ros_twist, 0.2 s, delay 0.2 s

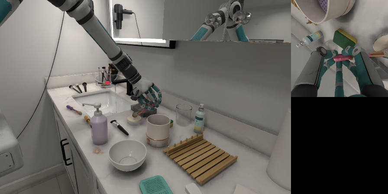R 704 -67 115, 47 -38 -79, 54 84 -8, 16, tips 0 -21 146, 22 -8 145, 7 15 144, -7 8 146, -20 -6 145. Base. Camera 136 -527 415, 69 64 -34, 68 -73 2

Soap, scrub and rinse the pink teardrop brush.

twist: {linear: {x: -0.179, y: -0.081, z: 0.144}, angular: {x: -0.77, y: 0.18, z: 0.78}}
gripper: {position: 0.001}
thumb: {thumb_x: 0.000, thumb_y: 0.000, thumb_z: 0.000}
index: {index_x: 0.000, index_y: 0.000, index_z: 0.000}
middle: {middle_x: 0.000, middle_y: 0.000, middle_z: 0.000}
ring: {ring_x: 0.000, ring_y: 0.000, ring_z: 0.000}
little: {little_x: 0.000, little_y: 0.000, little_z: 0.000}
cmd_vel: {linear: {x: 0.000, y: 0.000}, angular: {z: 0.00}}
